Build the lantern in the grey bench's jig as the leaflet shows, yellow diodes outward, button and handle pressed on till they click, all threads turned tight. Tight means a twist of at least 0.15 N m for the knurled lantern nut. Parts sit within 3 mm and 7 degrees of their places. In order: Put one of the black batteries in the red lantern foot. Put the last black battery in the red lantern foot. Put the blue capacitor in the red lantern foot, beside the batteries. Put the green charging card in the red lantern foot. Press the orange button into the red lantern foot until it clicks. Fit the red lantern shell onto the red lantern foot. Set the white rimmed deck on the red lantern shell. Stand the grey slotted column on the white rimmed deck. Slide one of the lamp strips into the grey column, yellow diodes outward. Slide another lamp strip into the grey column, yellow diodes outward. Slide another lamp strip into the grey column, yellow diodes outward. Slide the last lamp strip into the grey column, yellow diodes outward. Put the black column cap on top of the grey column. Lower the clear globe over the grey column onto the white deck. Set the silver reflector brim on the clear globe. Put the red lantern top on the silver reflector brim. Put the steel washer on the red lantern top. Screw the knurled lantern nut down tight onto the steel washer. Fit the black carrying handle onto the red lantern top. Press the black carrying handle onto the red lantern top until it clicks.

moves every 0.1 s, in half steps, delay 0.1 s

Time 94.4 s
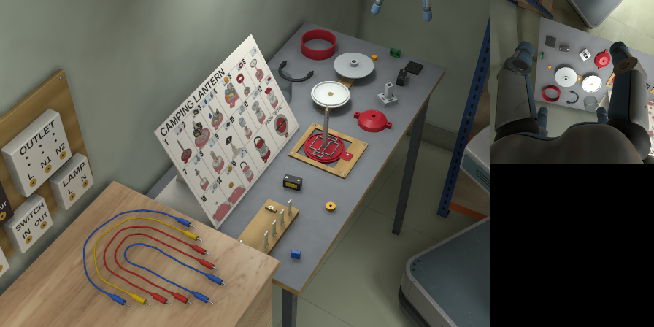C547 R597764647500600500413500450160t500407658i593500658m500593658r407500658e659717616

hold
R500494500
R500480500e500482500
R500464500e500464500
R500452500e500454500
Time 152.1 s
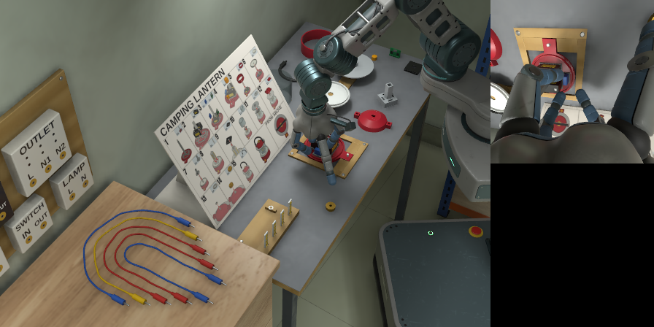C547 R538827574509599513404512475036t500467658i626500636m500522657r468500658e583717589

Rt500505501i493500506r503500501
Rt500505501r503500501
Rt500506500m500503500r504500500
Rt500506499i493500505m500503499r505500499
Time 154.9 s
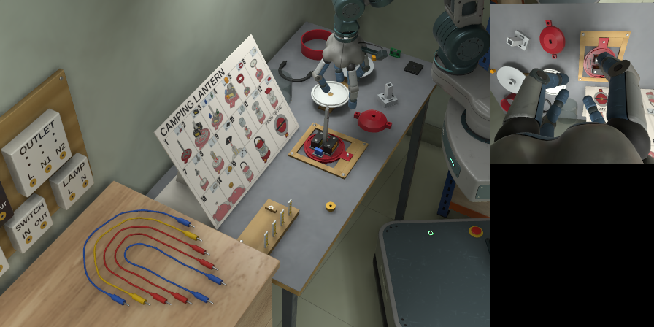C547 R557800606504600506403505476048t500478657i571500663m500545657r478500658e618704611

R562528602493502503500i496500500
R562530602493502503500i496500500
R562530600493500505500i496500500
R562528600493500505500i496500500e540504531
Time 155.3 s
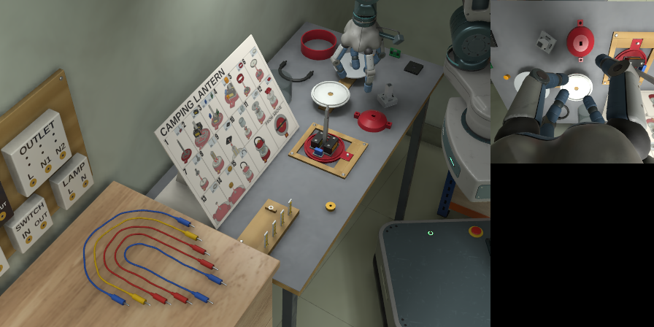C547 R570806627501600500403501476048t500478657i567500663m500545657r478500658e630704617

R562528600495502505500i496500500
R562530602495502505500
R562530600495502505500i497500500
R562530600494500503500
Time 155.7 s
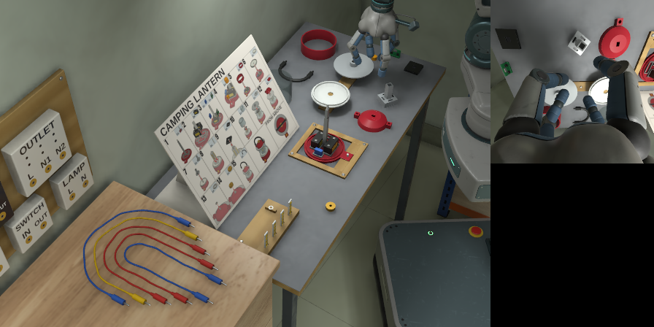C547 R583812648497600495403496476048t500478657i563500663m500545657r478500658e637705624

R564528602494500503500i498500499
R562530600494502503500i498500499
R562530600495502505500i498500499
R561530598497500505500i497500499
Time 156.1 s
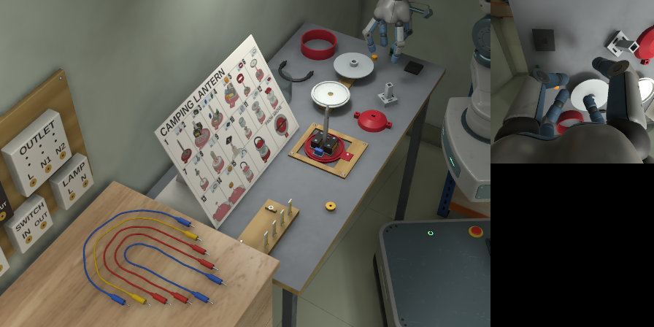C547 R596818669494599489403492477048t500478657i560500662m500545657r478500658e639708634

R556526593496500503500i496500499
R549522578
R535516554500502502500i496500499
R520510533i496500499
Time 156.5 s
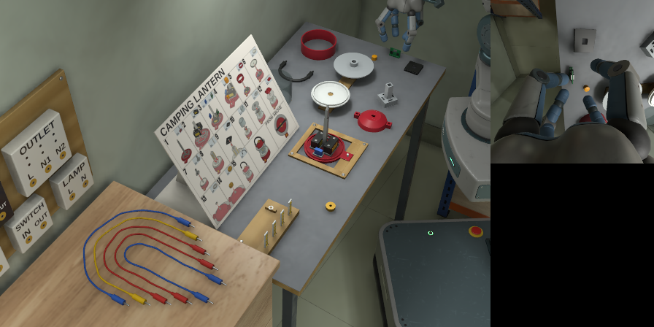C547 R608824687492599486403489477048t500478657i556500661m500545657r478500658e642713647

R509504515500500500500i496500499
Ri496500499
Ri496500499
hold
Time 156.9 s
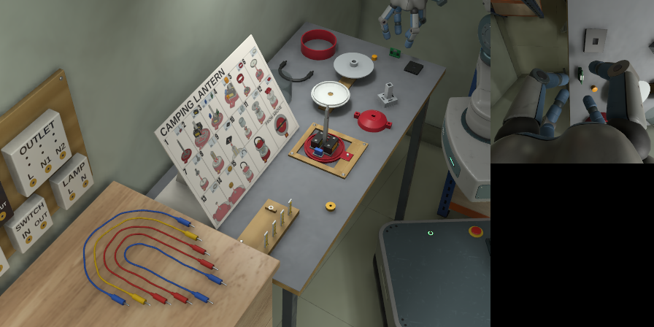C547 R610825690492599486403489478048t500478657i552500660m500545657r478500658e643715650

R498500498i497500499
Ri497500499
Ri497500499
R498500498i497500499
Ri497500499
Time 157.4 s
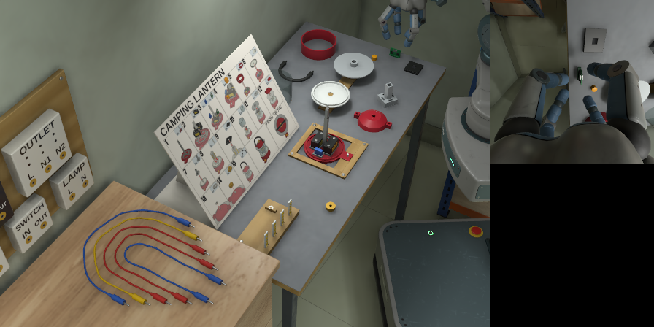C547 R609825690492599486403489478048t500478657i548500659m500545657r478500658e642715650

hold
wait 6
R502500500
hold
hold
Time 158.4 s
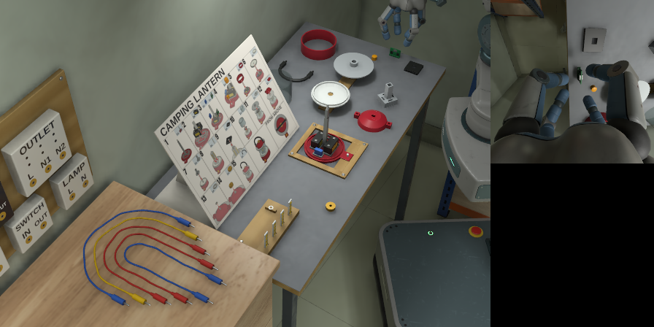C547 R609825690492599486403489478048t500478657i546500658m500545657r478500658e642715650

hold
R500512500
R500528500
R500538500
R502540500502500500500e497518517
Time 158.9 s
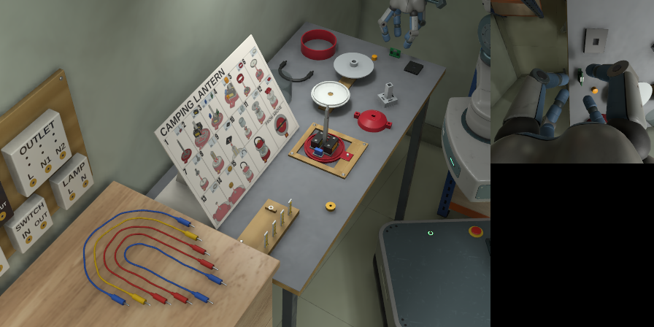C547 R609827690492599486403489478048t500478657i546500658m500545657r478500658e642716651

R502534500
R502522500
R498510500
hold
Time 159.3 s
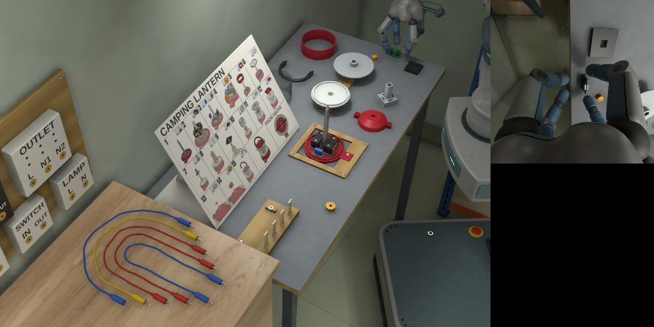C547 R610834690492599487403489478048t500478657i546500658m500545657r478500658e641719654

R500500500
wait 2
Ri496500500m500497501
hold
Ri496500501m500496501
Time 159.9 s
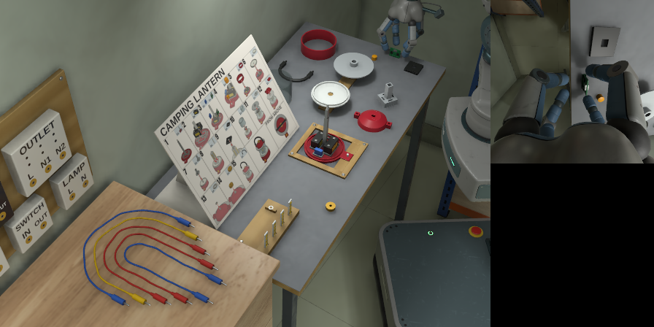C547 R609835690492599487403489478047t500478657i544500658m500544658r478500658e641719655

Ri496500500m500495500
Ri495500500m500495500
Ri495500500m500494500
Ri495500500m500494500
Ri495500499m500495499
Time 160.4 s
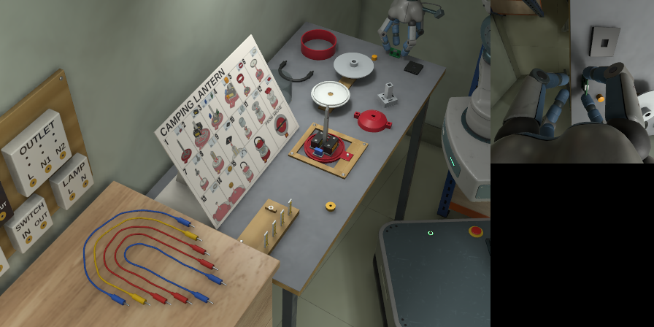C547 R609835690492599487403489478041t500478657i538500658m500538658r478500658e641719655

Ri495500499m500496499
Ri494500499m500494498
Ri494500499m500492498
Ri494500499
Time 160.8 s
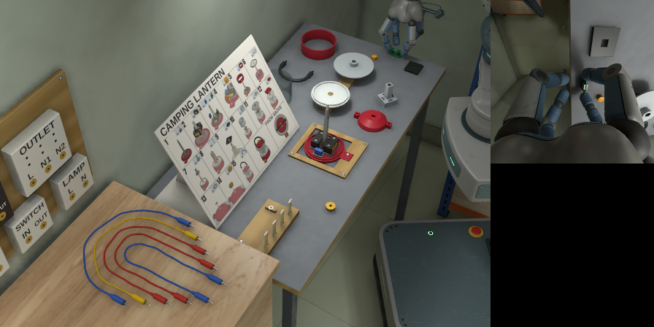C547 R609835690492599487403489478038t500478657i535500658m500535658r478500658e641719655

Ri493500498
R500490500m500493498
R500474498
R493454487
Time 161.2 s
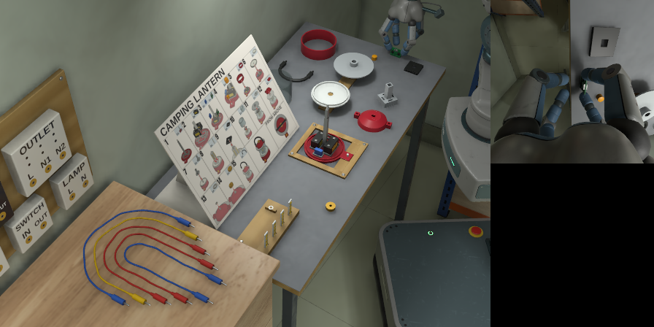C547 R609834690492599487403489478036t500478657i535500658m500533658r478500658e641719654

R479436465
R462436440
R447456414
R438478400
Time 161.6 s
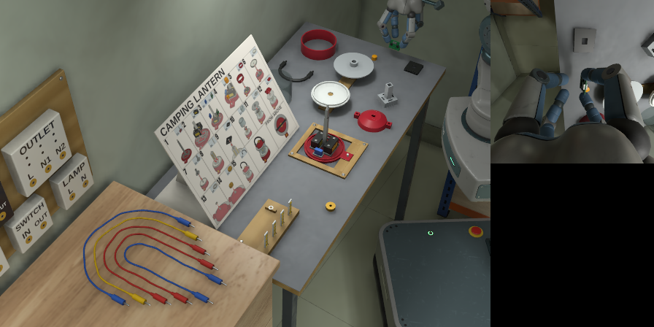C547 R605823683492599488403489478036t500478657i535500658m500533658r478500658e642712645

R433492395
R433498395498500500500
R433500395
R433500395
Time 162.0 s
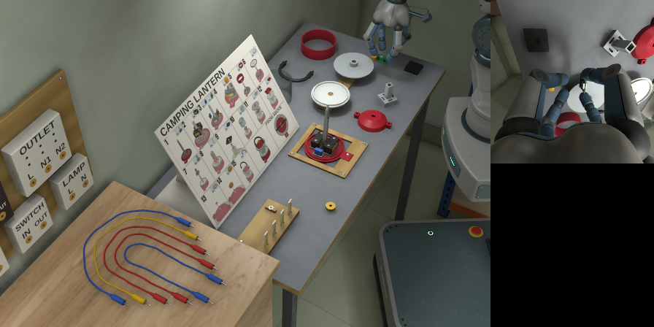C547 R592820662492599488403489478036t500478657i535500658m500533658r478500658e638708634

R433500393
R435500392e472498471
R435498394
R435498394
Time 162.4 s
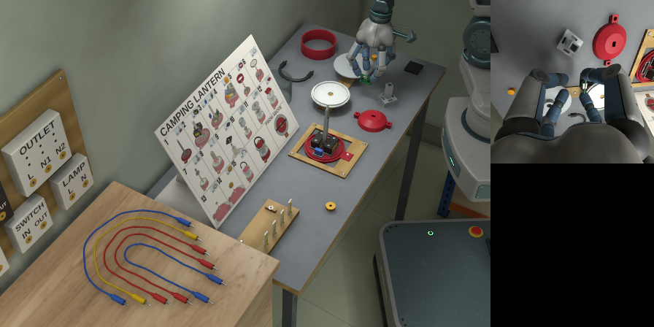C547 R578820639492599488403490478036t500478657i535500658m500533658r478500658e631706626

R433500395
R433502395
R433504395
R439516402
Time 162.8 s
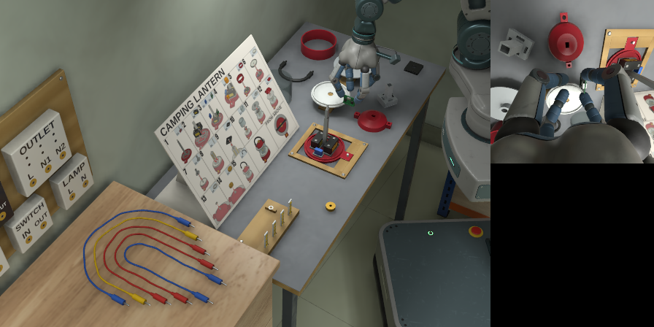C547 R564820617492599488403490478036t500478657i535500658m500533658r478500658e622706620

R448536416
R465546442
R483544473
R497530494
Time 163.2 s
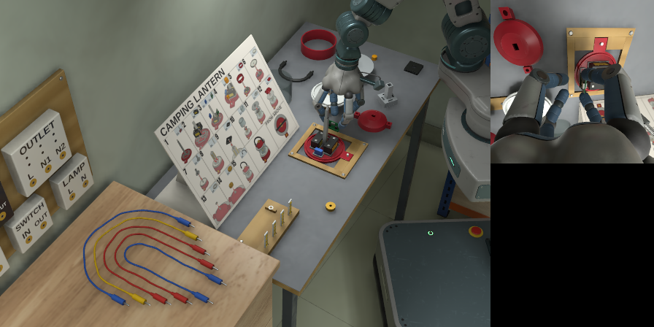C547 R553826600493599488403490478036t500478657i535500658m500533658r478500658e607709613

hold
hold
hold
hold
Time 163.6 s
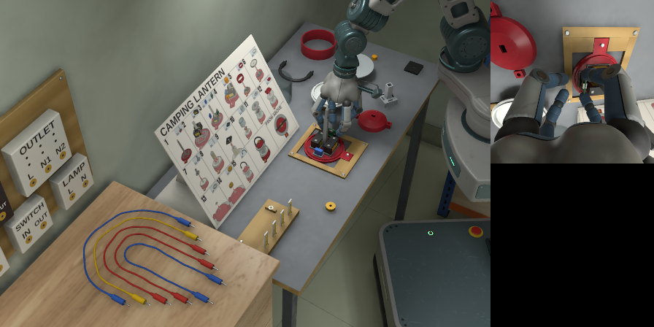C547 R553830599492599487403489478036t500478657i535500658m500533658r478500658e604710613

hold
R500500500
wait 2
R498502502498496500500
R496502503496494503500
R496504503
R500506500
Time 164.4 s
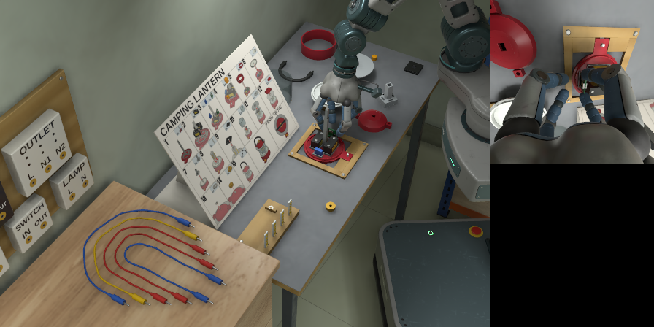C547 R552830599492599486404488476036t500478657i535500658m500533658r478500658e603710613

R500506500
R500504500
hold
R500502500
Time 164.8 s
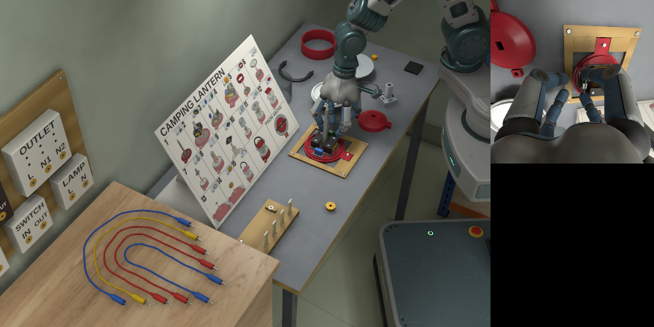C547 R552831599491599485404488475036t500478657i535500658m500533658r478500658e603711614

hold
hold
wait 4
R500502500
R500504500500500498500
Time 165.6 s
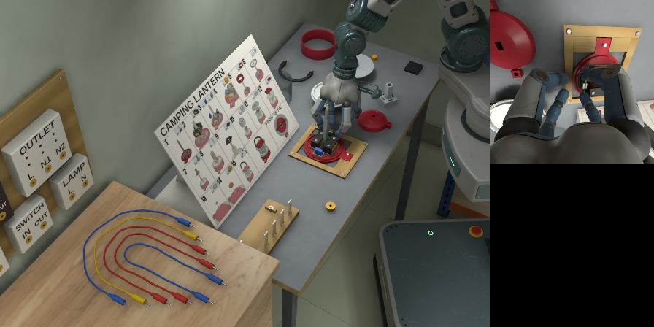C547 R552832599491599485404488475036t500478657i535500658m500533658r478500658e602711614

R500506500
hold
R500502500
hold
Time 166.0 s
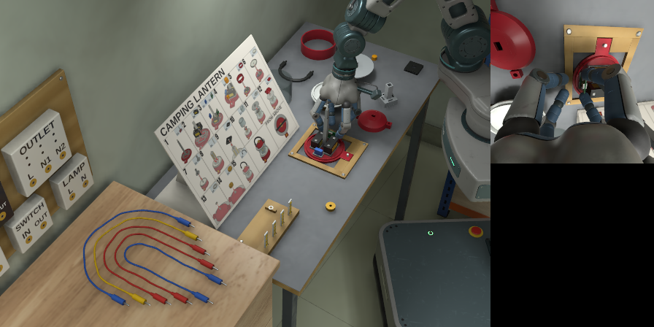C547 R552832599492599485404488475036t500478657i535500658m500533658r478500658e601711614

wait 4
Ri504500500m500504500
Rm500503499
Ri503500499m500503499
Ri503500499m500503499
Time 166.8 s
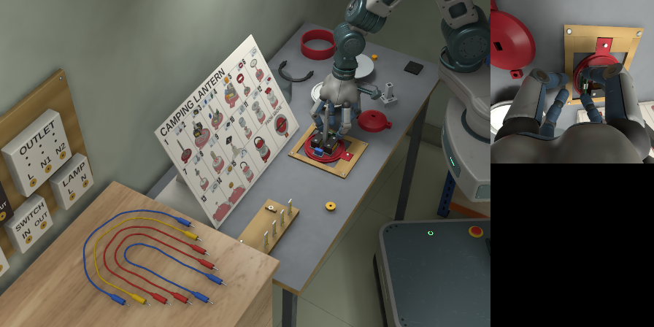C547 R552833599492599485404488476039t500478657i538500658m500536657r478500658e601711614

Ri502500500m500504500
Rm500504501
hold
Rm500503501
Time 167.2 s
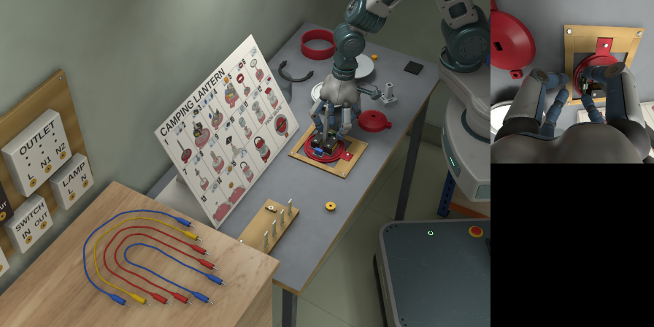C547 R552833599492599485404488475042t500478657i540500658m500539657r478500658e601711614

Rm500504501
Rm500504501
hold
hold
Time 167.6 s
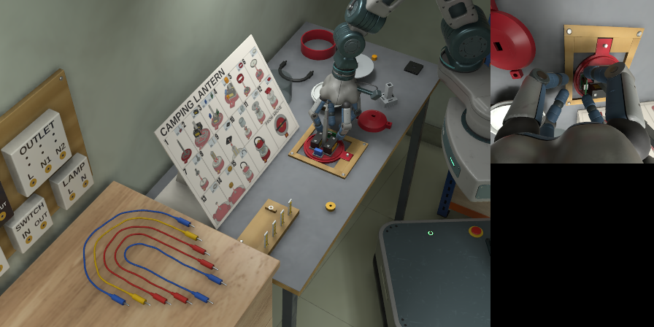C547 R552833599492599485404488476045t500478657i541500658m500541658r478500658e601711614

Rm500500501
R500492500m500498500
R500478500m500497499
R500470500
R500470500m500499499
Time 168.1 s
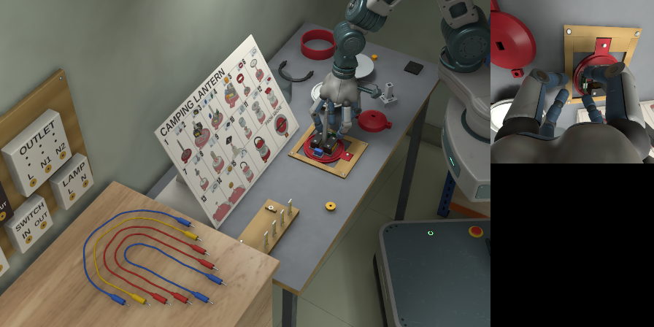C547 R552831599492599485404488475044t500478657i541500658m500541658r478500658e603710614

R500480500m500501500
R500490500
hold
hold
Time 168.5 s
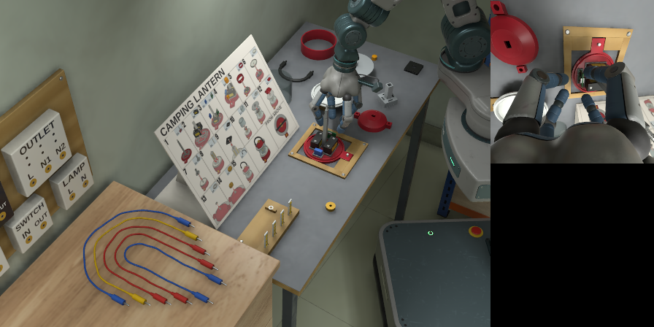C547 R552826599492599485404488475043t500478657i541500658m500540658r478500658e606709614

hold
R504488511502500500500i487500500m500488500
R513476528502502500500
R527476558502506498500i486500500m500487500
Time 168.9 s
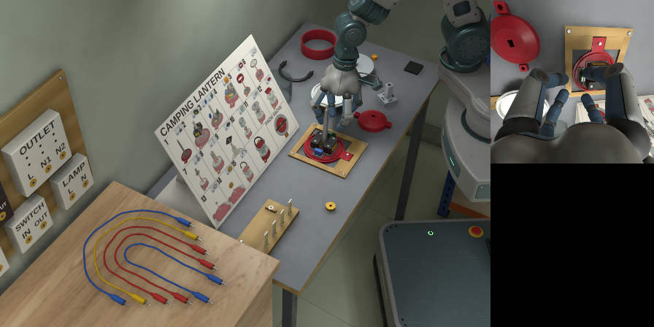C547 R553824601492599486404489475039t500478657i536500658m500536658r478500658e607708614

R538482582504508497500i498500499m500497500r501500500
R544490602506508497500t500504498i495500497m500496497r506500497
R549496607506510497500t500499500i495500500m500495500r499500500
R549500609505512495500t500502499i493500498m500494498r503500498
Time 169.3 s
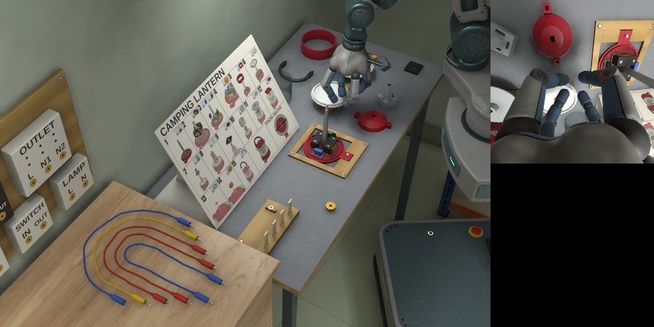C547 R561821619493599489402491481029t500480657i527500657m500527657r480500657e616707619

R551500608507512495500t500505498i489500497m500490497r508500497e535506532
R549500609507512495500t500510495i485500493m500485493r515500493
R551500610507512495500t500497502i501500502m500500502r496500502
R549500609507512495500t500493503
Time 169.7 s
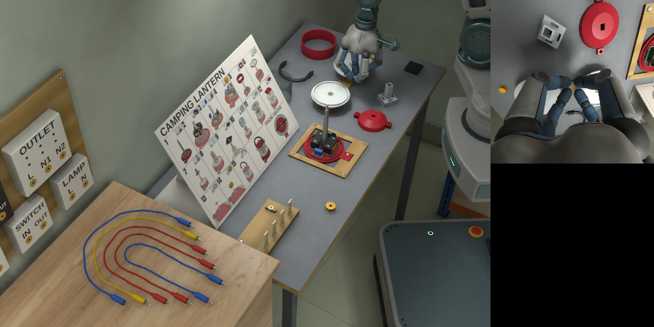C547 R572821642495600493401495489011t500486654i514500653m500515653r489500653e624707626

R549500609507512495500
R549500609506512497500t500497501
R549502609506512497500
R544510602506510497500i501500500m500501500
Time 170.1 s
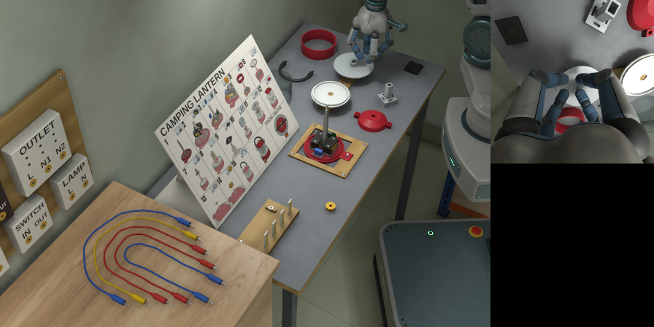C547 R582821665498600497400498497025t500477658i522500658m500522658r478500657e627709633

R539516586506508497500
R525522558504506497500
R514522532
R504514511
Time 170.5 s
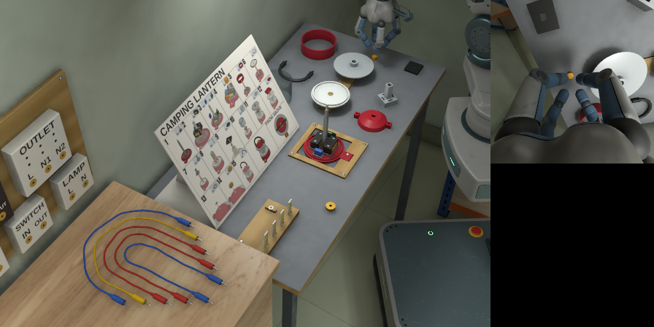C547 R589825680500600499400500502026t500477658i522500658m500522658r478500658e628712641

R500504502502500500500
R500500498
hold
hold
